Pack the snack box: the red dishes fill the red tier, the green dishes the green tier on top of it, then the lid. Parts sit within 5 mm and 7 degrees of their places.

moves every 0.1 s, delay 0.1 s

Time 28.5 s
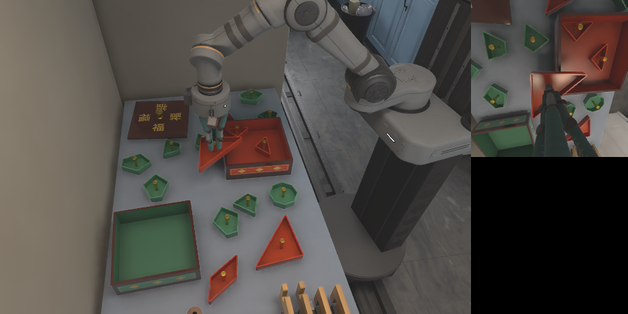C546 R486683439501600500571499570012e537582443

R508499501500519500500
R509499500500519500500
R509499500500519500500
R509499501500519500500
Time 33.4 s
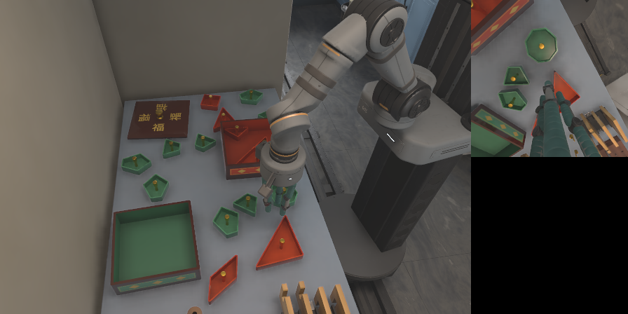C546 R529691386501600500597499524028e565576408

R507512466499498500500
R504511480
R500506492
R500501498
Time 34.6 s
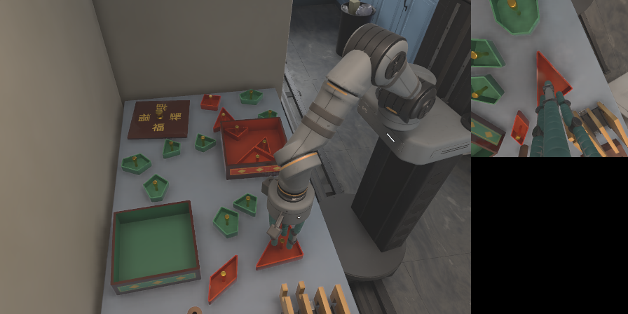C546 R532701370501600500596499527028e563585396

hold
hold
hold
hold
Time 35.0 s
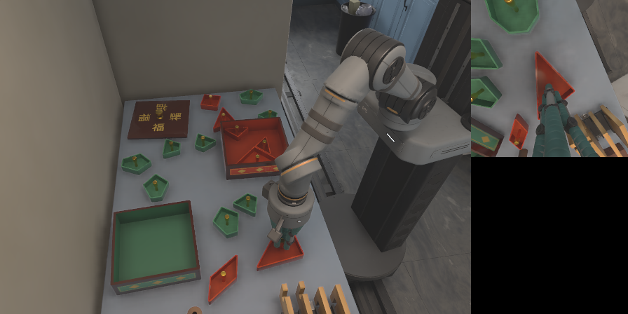C546 R532704370500600500596500527013e563586395

R500500500500500500496
R500495500
R500485500
R498472505500499500500
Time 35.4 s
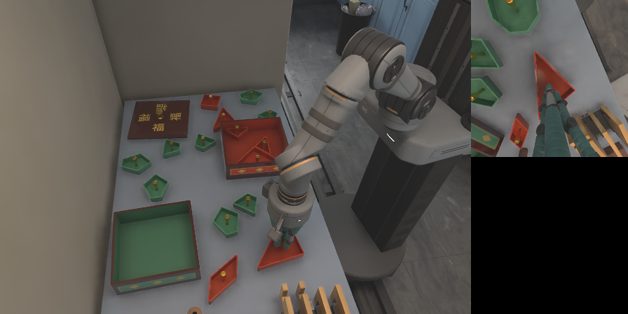C546 R532702370500600500596500527012e563585395

R496461512500498500500
R492461524500495499500
R487472538500492499500
R483483547500490499500
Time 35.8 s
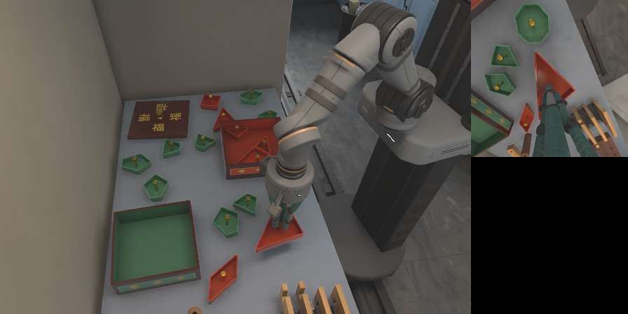C546 R529687378499600499595501532012e567577403

R482490550501488500500
R482495551501488500500e492494527
R483498551501488500500
R482498551501488500500
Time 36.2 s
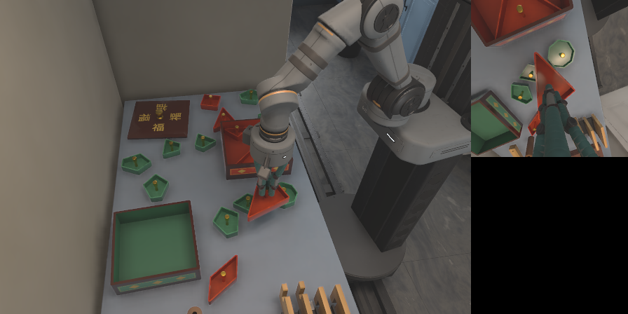C546 R521683400500600499588501548012e564572417

R482499551501488500500
R482499551500488500500
R482498551500488500500
R482498551500488500500
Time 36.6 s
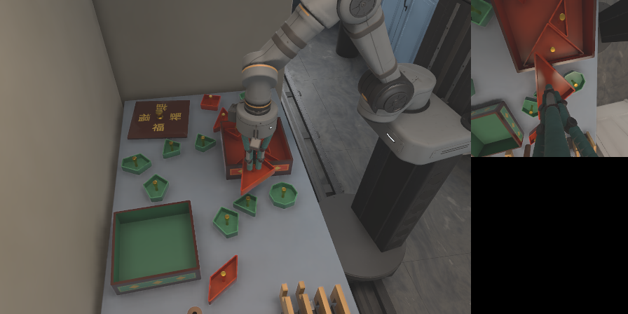C546 R514683419500600499579501562012e558571430

R481499551501488500500
R482501551501489500500
R482502550501491500500
R485503543500494500500
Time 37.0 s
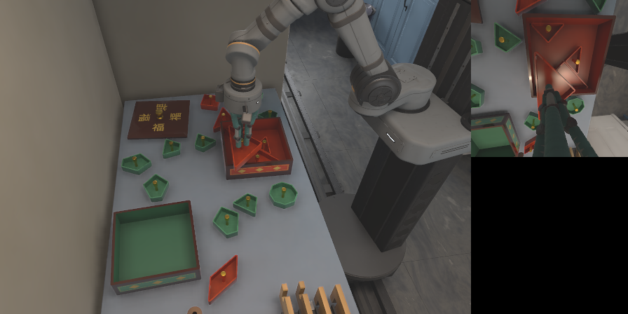C546 R505683444500600499565501576012e551571443

R490506530500497500500
R494506516
hold
hold
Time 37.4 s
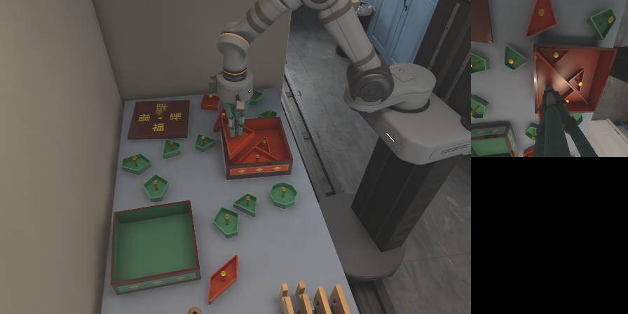C546 R500685456501600499562501579012e546574452

R500499500
hold
R500501500500501501500
R501505500500504501500
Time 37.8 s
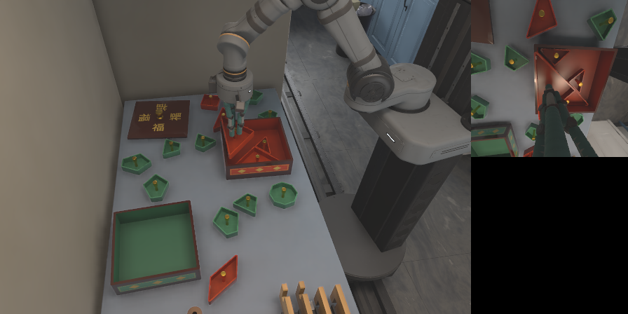C546 R500685456500600499562501579012e546574452

R501510500500504500500
R500517500500502500500
R499521500
R500520500
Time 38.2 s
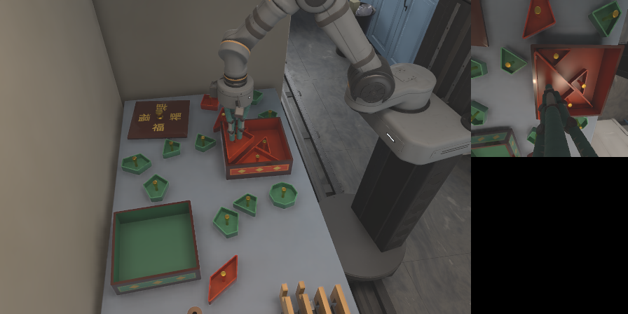C546 R500691456500600499565501576012e544575452

R500518500
R500516500
R500513499
R500508499
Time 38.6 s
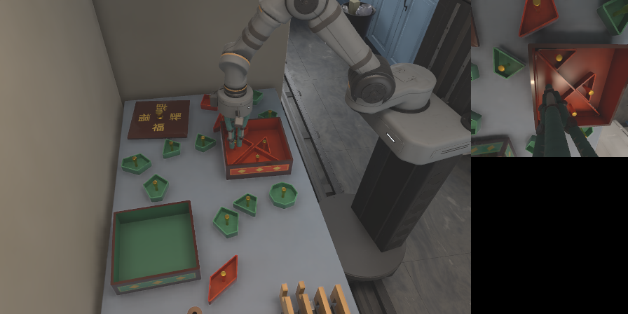C546 R500699456500600499565501576012e539579452

R500504500
hold
hold
R500501500500501500510
R500501500500501500504
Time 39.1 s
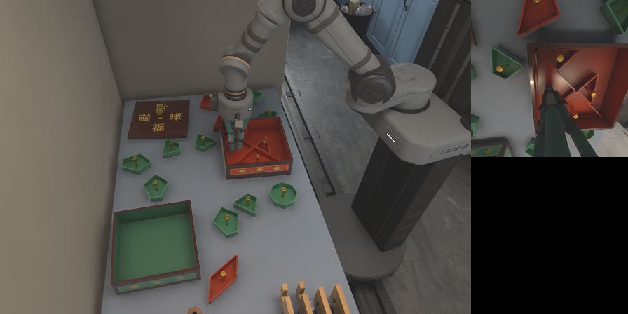C546 R500700456500600499565501576012e538581452

R500501500500500500500
hold
R501494500
R501483500
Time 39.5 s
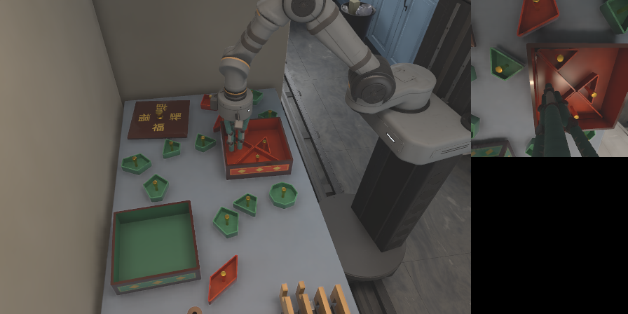C546 R500700456500600499566501575016e538581452

R499471505
R496461514
R493466528500501499512
R490482542500502499500
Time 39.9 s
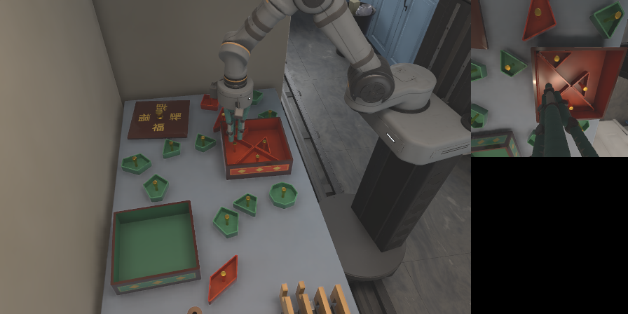C546 R500689458499600499566501575016e544575454

R487498552500502499500
R486508555500502499500
R486514553500502500500
R487519550500502500500
